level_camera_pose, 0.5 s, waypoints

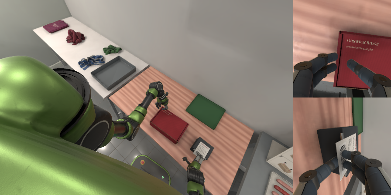R 373 925 99, 60 47 65, 32 -88 34, 1, tips 0 -10 146, 12 8 148, -12 8 148. L 121 854 457, 0 100 0, 80 0 -60, 17, tips 0 18 145, 12 -16 146, -12 -17 146. Base. Camera 1005, 0 84 55, 100 0 0
R593731275560547565532412534001t500500500i500500500m500500500 L530714364500600500580500440017t500500500i500500500m500500500 B500500500

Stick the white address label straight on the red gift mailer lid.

R593721275560547565532412534000t500510494i500491495m500492495 L530714364500600500580500440018 B501500500
